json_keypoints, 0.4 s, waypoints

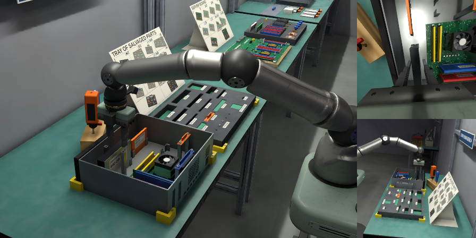R 687 205 127, 0 0 -100, -100 3 0, 40. Base. Camera 90 1099 800, 35 -80 -49, -91 -42 3
{"arm": {"points": [686.7, 205.8, 247.2, 716.7, 204.6, 127.2, 656.9, 206.3, 127.1]}, "base": [0.0, 0.0, 0.000]}

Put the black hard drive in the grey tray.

{"arm": {"points": [686.2, 205.6, 200.0, 716.3, 204.4, 80.1, 656.5, 206.1, 80.0]}}
